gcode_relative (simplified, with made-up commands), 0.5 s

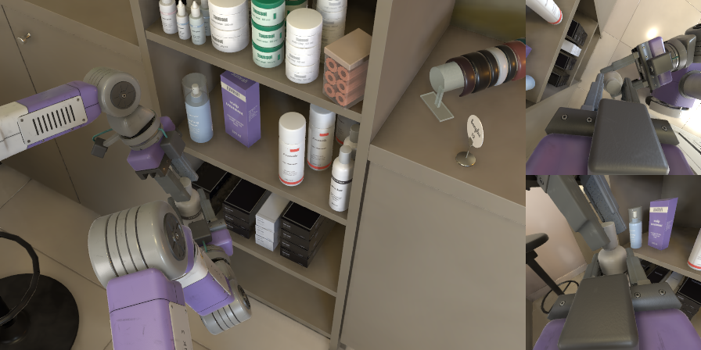R 578 16 120, 85 53 0, 53 -85 0, 44. L 576 15 171, -1 -41 -91, -100 0 1, 35. Camera -69 -290 1039, 62 16 -77, 22 -97 -2

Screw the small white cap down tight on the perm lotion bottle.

T1 G91 G1 X0.0 Y0.0 Z0.0 A0.0 B0.0 C0.0 S37.9
T2 G91 G1 X-0.2 Y-1.9 Z-3.3 A21.3 B-0.4 C0.5 S35.0
